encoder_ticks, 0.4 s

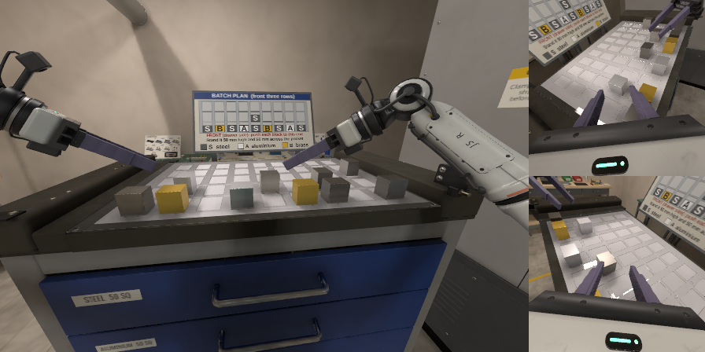R joints 94 30 -52 69 -81 75 -21, 630 -64 330, 39 74 -55, 89 -47 0, 60. L joints 102 66 -61 88 -69 77 -15, 554 287 344, 58 -58 -57, -71 -71 0, 60. Torso joints 386. Base. Head 2 19. Camera 163 3 448, 95 3 -33, 3 -100 0
3114,2385,1456,2838,1131,2905,1811,60,3208,2797,1352,3049,1267,2922,1872,60,386,0,0,2048,2066,2264

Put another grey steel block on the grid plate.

3124,2449,1422,2865,1026,2853,1945,60,3208,2797,1352,3049,1266,2922,1872,60,386,0,0,2048,2065,2264
